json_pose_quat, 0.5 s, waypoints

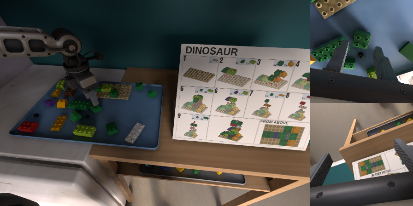R 267 -302 233, 0 0 -100, 0 100 0, 110. L 423 345 66, 0 -1 -100, -50 -86 1, 44. Base. Head 15 46. Camera 118 21 432, 67 18 -72, 26 -97 0
{"right": {"position": [0.267, -0.302, 0.233], "rotation": [0.000, 0.001, 1.000, 0.000], "gripper": 0.110}, "left": {"position": [0.423, 0.345, 0.066], "rotation": [0.003, 0.965, -0.262, 0.000], "gripper": 0.044}, "base": [0.000, 0.000, 0.000], "head": [0.260, 0.801]}

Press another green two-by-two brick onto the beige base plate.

{"left": {"position": [0.421, 0.345, 0.041], "rotation": [-0.001, 0.966, -0.258, -0.003]}}
